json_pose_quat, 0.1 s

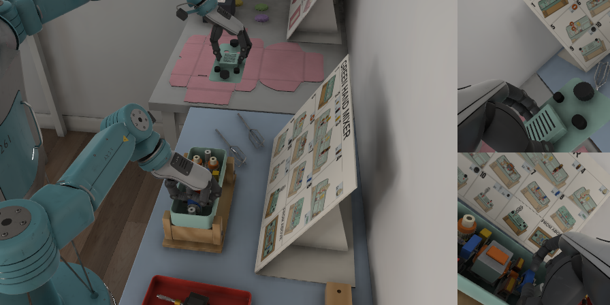R 541 -148 89, 0 7 -100, 96 -26 -1, 11, tips 18 28 107, 23 64 109, 7 45 63. L 623 340 146, 1 -3 -100, -99 17 -2, 41, tips 15 -19 124, 24 -75 125, 6 -75 125. Base. Camera 603 -784 768, 1 76 -65, 100 -2 -1
{"right": {"position": [0.541, -0.148, 0.089], "rotation": [0.026, -0.795, -0.606, -0.023], "gripper": 0.011, "thumb": [0.018, 0.028, 0.107], "index": [0.023, 0.064, 0.109], "middle": [0.007, 0.045, 0.063]}, "left": {"position": [0.623, 0.340, 0.146], "rotation": [0.004, 0.645, -0.764, 0.014], "gripper": 0.041, "thumb": [0.015, -0.019, 0.124], "index": [0.024, -0.075, 0.125], "middle": [0.006, -0.075, 0.125]}, "base": [0.000, 0.000, 0.000]}

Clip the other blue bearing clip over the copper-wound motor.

{"right": {"position": [0.541, -0.148, 0.084], "rotation": [0.026, -0.794, -0.607, -0.023], "gripper": 0.000, "thumb": [0.021, 0.045, 0.098], "index": [0.021, 0.048, 0.099]}, "left": {"position": [0.623, 0.340, 0.147], "gripper": 0.027, "thumb": [0.019, -0.058, 0.110], "index": [0.022, -0.055, 0.120], "middle": [0.006, -0.056, 0.119]}}
